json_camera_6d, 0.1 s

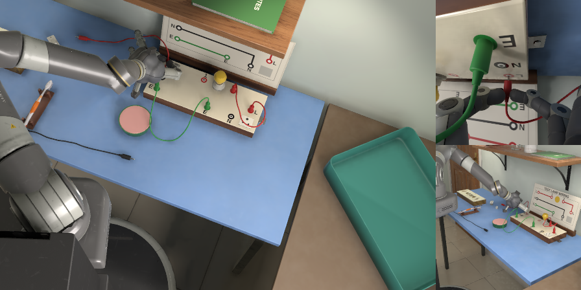R -160 -267 1588, 40 -28 87, -82 -54 20, 6, tips 0 -17 157, 30 124 157, 0 12 161, -30 125 157. Base. Camera 1410, 11 -41 -90
{"arm": {"position": [-0.160, -0.267, 1.588], "rotation": [-0.415, 0.791, 0.449, -0.817, -0.541, 0.198], "gripper": 0.006, "thumb": [0.000, -0.017, 0.157], "index": [0.030, 0.124, 0.157], "middle": [0.000, 0.012, 0.161], "ring": [-0.030, 0.125, 0.157]}, "base": [0.000, 0.000, 0.000]}

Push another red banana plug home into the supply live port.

{"arm": {"position": [-0.160, -0.266, 1.590], "rotation": [-0.415, 0.792, 0.448, -0.818, -0.540, 0.199], "gripper": 0.000, "thumb": [0.000, -0.004, 0.150], "index": [0.030, 0.127, 0.155], "middle": [0.000, -0.012, 0.144], "ring": [-0.030, 0.125, 0.157]}, "base": [0.000, 0.000, 0.000]}
